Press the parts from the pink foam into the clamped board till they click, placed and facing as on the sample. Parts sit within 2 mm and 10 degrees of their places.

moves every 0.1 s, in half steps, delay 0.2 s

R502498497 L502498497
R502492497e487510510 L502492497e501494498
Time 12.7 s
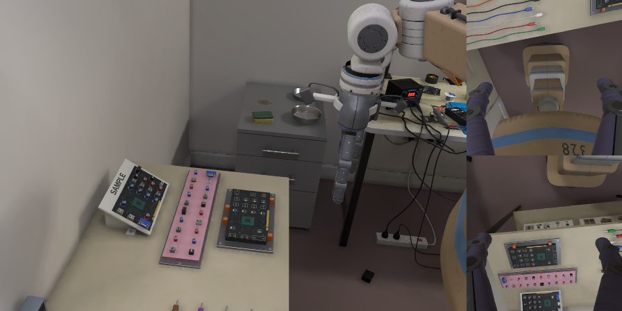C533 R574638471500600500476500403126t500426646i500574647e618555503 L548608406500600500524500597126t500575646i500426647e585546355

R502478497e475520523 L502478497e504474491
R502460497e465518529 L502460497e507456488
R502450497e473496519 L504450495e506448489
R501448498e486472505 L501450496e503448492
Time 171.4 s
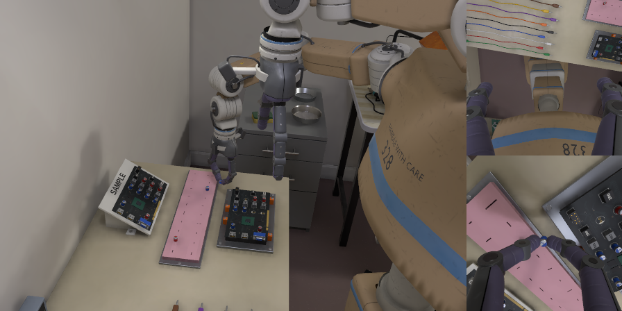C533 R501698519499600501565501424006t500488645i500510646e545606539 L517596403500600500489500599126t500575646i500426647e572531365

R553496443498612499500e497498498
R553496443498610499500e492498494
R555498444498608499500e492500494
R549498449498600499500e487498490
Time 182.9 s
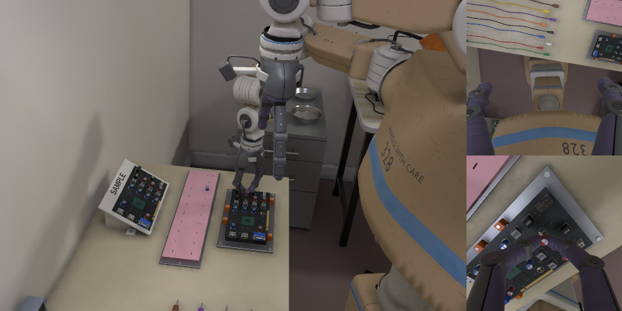C533 R518700510500600500577500563006t500489646i500511646e546596542 L517596403500600500489500599126t500575646i500426647e572532365

R501504498
R501500498
hold
hold
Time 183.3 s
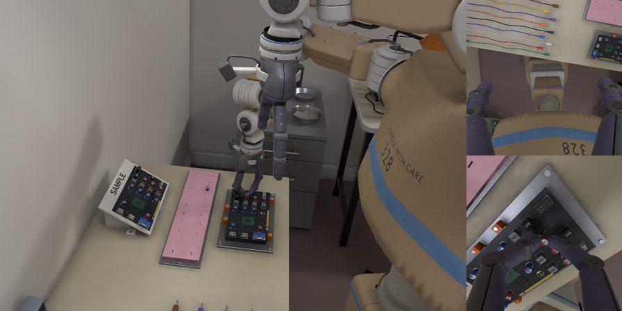C533 R518702510500600500577500563006t500489646i500511646e546597542 L517596403500600500489500599126t500575646i500426647e572531365

hold
hold
R501498498
R498498499
hold
R500496497
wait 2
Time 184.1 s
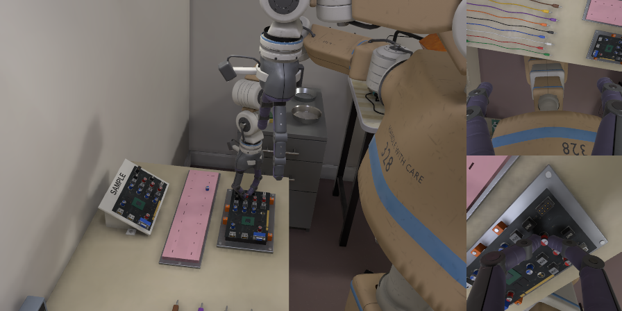C533 R518702510500600500578500563006t500489646i500511646e545597541 L517596403500600500489500599126t500575646i500426647e572532365

R502498497
R502500497t500509496i500488495
R501502498t500510496
R501504498
Ri500487495
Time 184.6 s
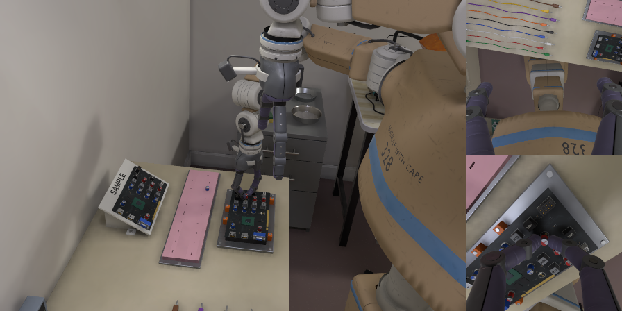C533 R518702510500600500578500563005t500489646i500511646e545597541 L517596403500600500489500599126t500575646i500426647e572532365

hold
hold
R503498500t500515493i500477489
R503502500t500523487i500465479
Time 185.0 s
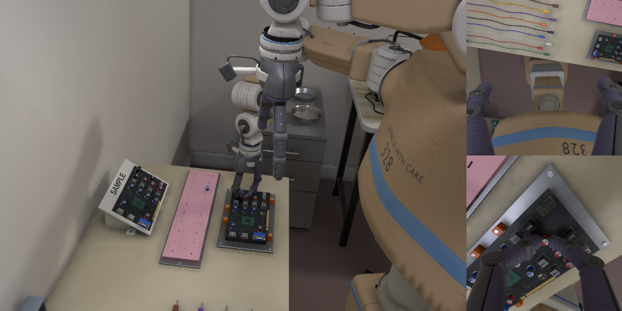C533 R518703510500600500577500563005t500490646i500511647e545598541 L517596403500600500489500599126t500575646i500426647e572532365

R503506500t500526484i500462475
R502508497
R502508497t500525485i500462475
hold
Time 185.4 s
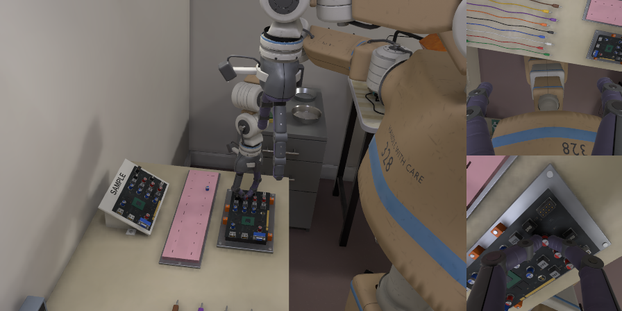C533 R518704510500600500577500563003t500491645i500511646e545598541 L517596403500600500489500599126t500575646i500426647e572531365

hold
R503500500t500513494i500479490
R503492500t500501500i500499500
R504478498t500498500i500502500
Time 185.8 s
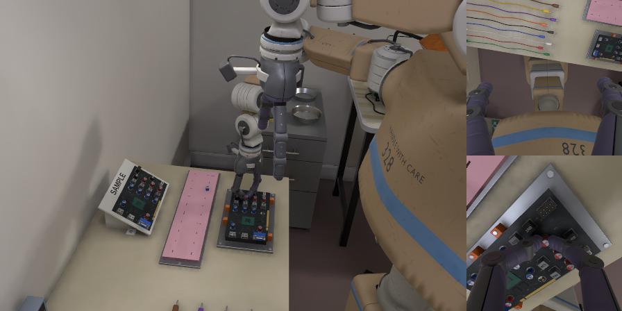C533 R518704510500600500577500563003t500491645i500511646e544598541 L517596403500600500489500599126t500575646i500426647e572532366

R501464498t500497500i500504500
R484464505t500495499i500505499
R465474513t500494500i500505500
R439488524
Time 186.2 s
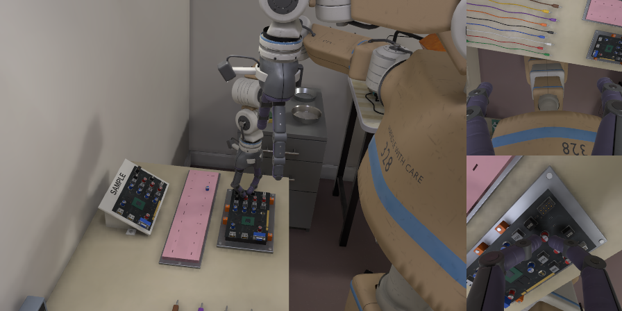C533 R517699510500600500577500563009t500488645i500513646e546597542 L517596403500600500489500599126t500575646i500426647e572532365

R421496531t500498501
R411500535502500501500
R413504535e449502451
R430512530e456508452
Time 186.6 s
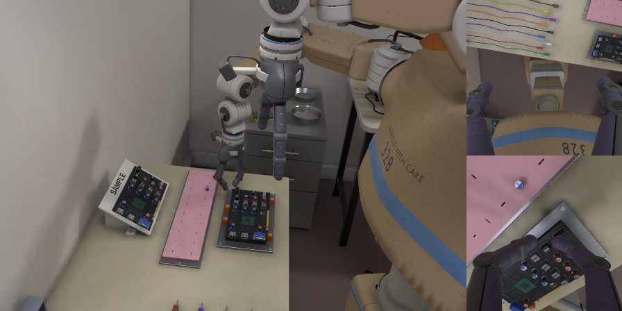C533 R503698516501600499578500563018t500483646i500517646e542596539 L517596403500600500489500599126t500575646i500426647e572532365

R449514521e466518459
R474510511
R493502502t500499500
hold
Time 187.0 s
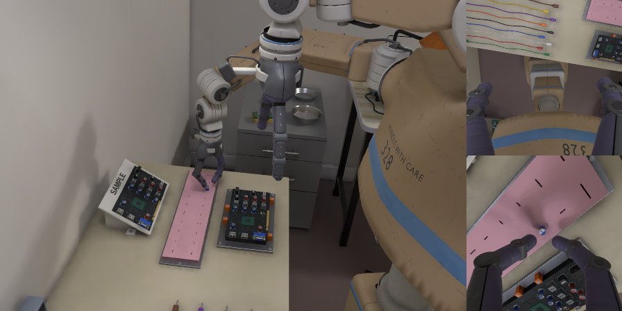C533 R490701521501600500578500563018t500482646i500517646e534597530 L517596403500600500489500599126t500575646i500426647e572531365

hold
R502506497
R502516497
R504518498
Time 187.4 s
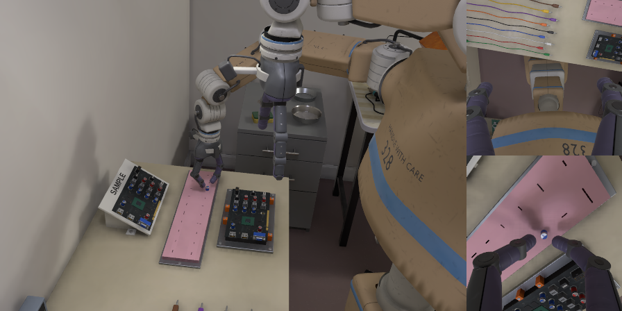C533 R489701521500600500578500563019t500482646i500517646e533598529 L517596403500600500489500599126t500575646i500426647e572531365

R503510500t500505500i500496500
R503504500
Rt500505500i500495500
Rt500505500i500495500
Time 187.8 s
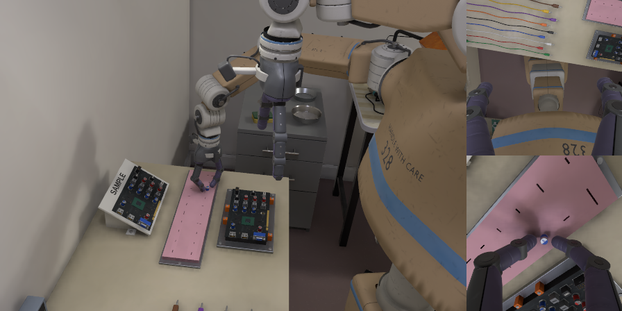C533 R489705521500600500578500563015t500484646i500516646e532600528 L517596403500600500489500599126t500575646i500426647e572531365

Rt500505500i500495500
Rt500501500i500499500
Rt500503498i500495498
Rt500506497i500491496
R504494498
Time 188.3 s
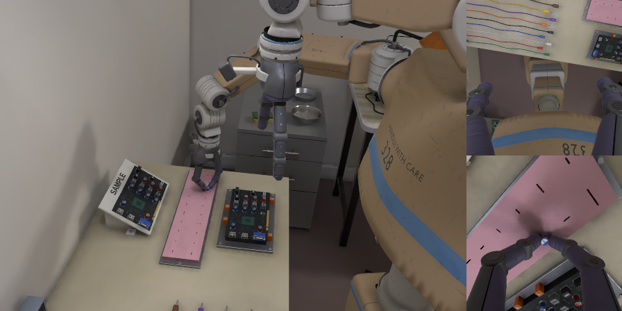C533 R489705521500600500578500563007t500488647i500512647e532601528 L517596403500600500489500599126t500575646i500426647e572531365

R502476497i500490496
R504458495500504500500t500506498
R512458491500522500500
R524468485500546500500
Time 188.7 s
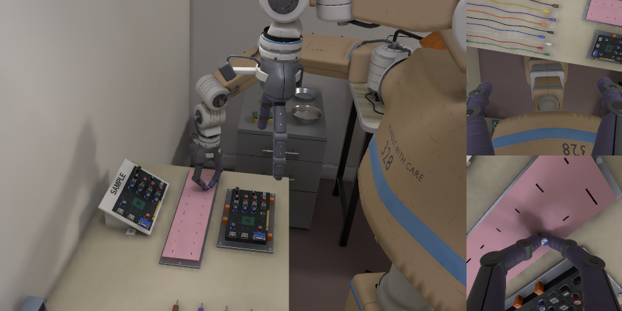C533 R489704521500600500578500563006t500489646i500511646e533600528 L517596403500600500489500599126t500575646i500426647e572531365

R538482476500574500500
R547492471500596500500
R550498467498606499500
R551498466498612499500
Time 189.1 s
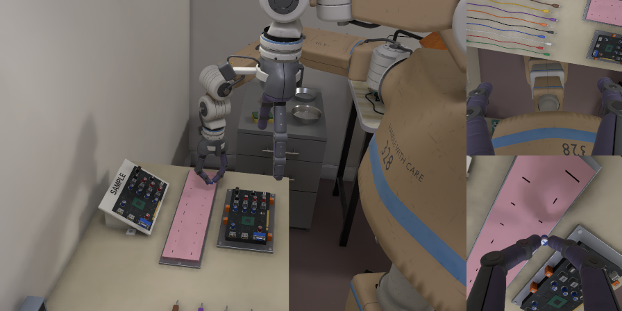C533 R493698519500600500593500537006t500489646i500511646e536597533 L517596403500600500489500599126t500575646i500426647e572531365

R551496466500612500500e513508512
R551496466501612498500
R551498466498612499500
R550498467498610499500
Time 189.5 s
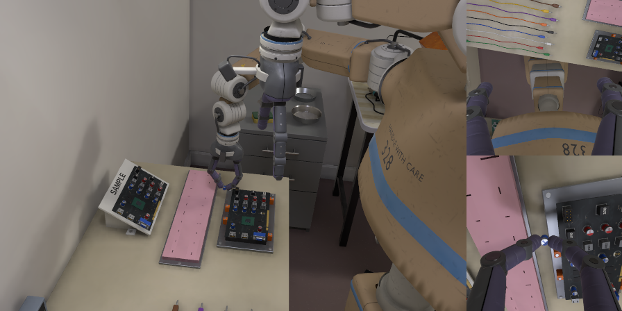C533 R503698512499600500593501462006t500489646i500511646e541599538 L517596403500600500489500599126t500575646i500426647e572531365

R550496467498610499500
R551496466500610500500
R550498467500610500500e503508500
R551498466498612499500e501506498
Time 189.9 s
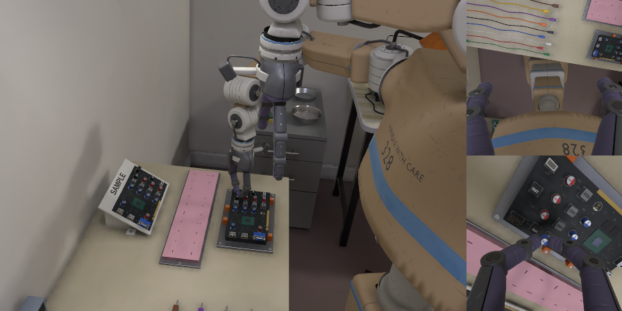C533 R513698506500600500538500407006t500489646i500511646e544602540 L517596403500600500489500599126t500575646i500426647e572531365

R549498465498612499500e498508496
R550498467498608499500
R541498473500590500500
R530498480500566500500
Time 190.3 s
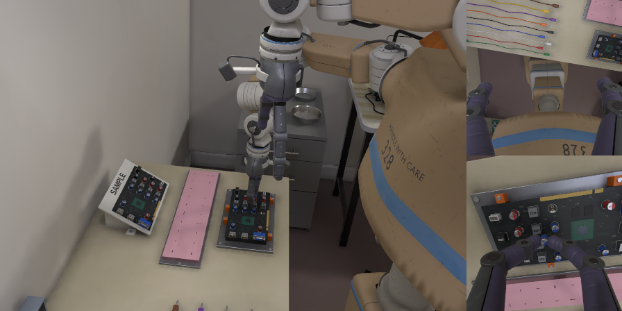C533 R522698500500600500472500404006t500489646i500511646e545603540 L517596403500600500489500599126t500575646i500426647e572531365

R517506488500536500500
R508514493498514499500
R503514500
R501508498
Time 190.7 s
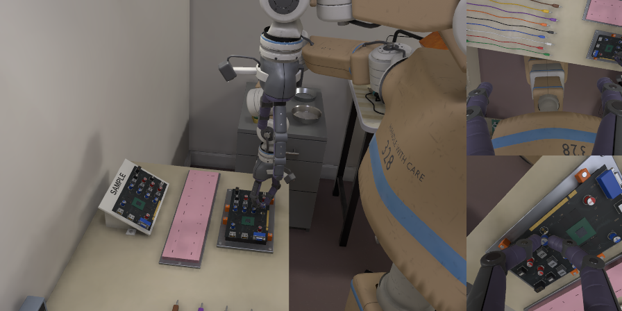C533 R529698495499600500423500436006t500489646i500511646e545606540 L517596403500600500489500599126t500575646i500426647e572531365

R501504498
R502502497
hold
hold
